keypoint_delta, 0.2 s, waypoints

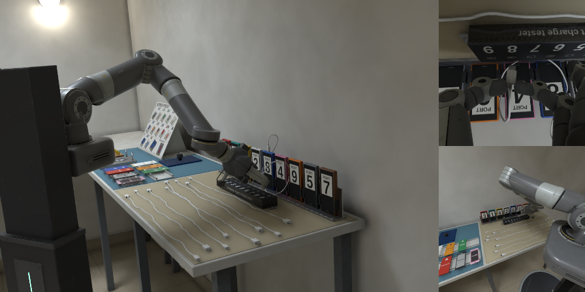R 116 455 1612, 65 66 38, -44 -9 89, 8, tips 0 -18 159, 30 94 176, 0 13 160, -30 95 177. Base. Camera 537, -1 19 98, 100 7 0

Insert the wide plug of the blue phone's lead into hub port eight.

R500506500496500508503501494t500509494i500498502m500486492r500497501 B500500500
